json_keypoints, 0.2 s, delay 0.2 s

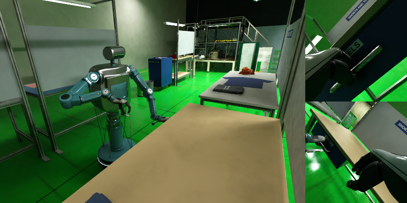R 434 -189 909, 28 13 -95, 86 41 30, 28, tips 15 25 125, 21 68 125, 4 68 126. L 653 174 677, 77 4 -63, -63 -3 -77, 0, tips 14 -42 122, 21 -47 123, 4 -42 120. Base. Camera 1373 -1015 1435, -59 73 -34, 79 62 -3
{"right": {"points": [401.0, -203.9, 1023.0, 413.7, -198.5, 901.4, 454.9, -179.2, 916.0], "thumb": [14.7, 25.3, 124.9], "index": [21.1, 68.0, 125.1], "middle": [3.9, 68.3, 125.5]}, "left": {"points": [560.6, 168.3, 753.0, 647.0, 173.3, 669.2, 659.6, 174.0, 684.7], "thumb": [13.7, -41.9, 122.0], "index": [21.1, -46.7, 122.6], "middle": [4.1, -42.0, 119.6]}, "base": [0.0, 0.0, 0.000]}

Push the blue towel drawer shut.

{"right": {"points": [401.8, -204.3, 1022.4, 414.4, -198.9, 900.8, 455.7, -179.5, 915.3], "thumb": [14.8, 24.6, 124.8], "index": [21.2, 68.8, 125.2], "middle": [3.7, 68.6, 125.8]}, "left": {"points": [567.2, 169.7, 753.5, 653.1, 174.5, 669.2, 665.8, 175.2, 684.6], "thumb": [19.4, -73.7, 104.9], "index": [18.7, -29.9, 112.8], "middle": [4.2, -41.8, 119.2]}, "base": [-7.0, -1.0, -0.001]}
